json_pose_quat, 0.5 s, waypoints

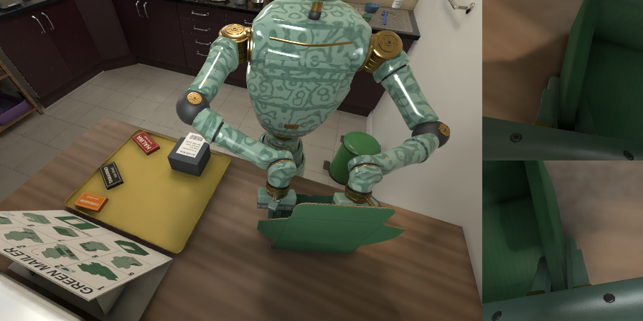R 562 -73 19, 40 1 -92, 2 -100 0, 9. L 560 157 20, 42 1 -91, 3 -100 1, 9. Base. Camera 876 -161 702, -64 -4 -77, -8 100 2
{"right": {"position": [0.562, -0.073, 0.019], "rotation": [0.001, -0.979, -0.010, -0.203], "gripper": 0.009}, "left": {"position": [0.560, 0.157, 0.020], "rotation": [0.000, -0.977, -0.014, -0.213], "gripper": 0.009}, "base": [0.000, 0.000, 0.000]}

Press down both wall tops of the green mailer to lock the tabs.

{"right": {"position": [0.560, -0.076, 0.051], "rotation": [-0.002, -0.978, -0.011, -0.207], "gripper": 0.060}, "left": {"position": [0.559, 0.159, 0.052], "rotation": [-0.004, -0.978, -0.015, -0.208], "gripper": 0.060}}
